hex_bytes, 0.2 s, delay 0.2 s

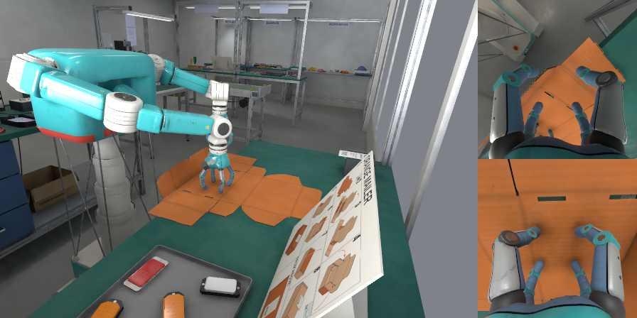R -54 460 893, 0 100 1, -36 -1 93, 70, tips 0 -42 123, 42 0 123, 0 42 123, -41 0 123. L -67 389 1156, 0 100 -1, 44 1 90, 76, tips 0 45 123, 45 0 124, 0 -44 123, -45 0 123. Base. Camera 475, 2 37 93, 100 -5 0

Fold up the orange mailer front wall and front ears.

8008008008008008007288008008008008008008008008008008008006BC7E384A800800800667800800800800800800800800800800800800800800800
